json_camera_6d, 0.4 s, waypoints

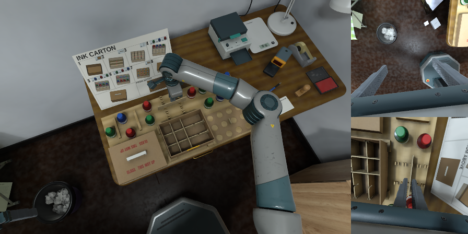R -16 -92 959, -1 33 94, -34 -89 31, 12. L -496 324 618, -1 33 95, 88 -45 16, 128. Base. Camera 993, 1 -32 -95
{"right": {"position": [-0.016, -0.092, 0.959], "rotation": [-0.941, 0.317, -0.118, -0.338, -0.889, 0.308], "gripper": 0.012}, "left": {"position": [-0.496, 0.324, 0.618], "rotation": [-0.475, -0.833, 0.283, 0.880, -0.447, 0.162], "gripper": 0.128}, "base": [0.000, 0.000, 0.000]}

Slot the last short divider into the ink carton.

{"right": {"position": [-0.017, -0.074, 1.022], "rotation": [-0.925, 0.356, -0.132, -0.379, -0.875, 0.300], "gripper": 0.012}, "left": {"position": [-0.496, 0.324, 0.618], "rotation": [-0.475, -0.833, 0.283, 0.880, -0.447, 0.162], "gripper": 0.128}, "base": [0.000, 0.000, 0.000]}
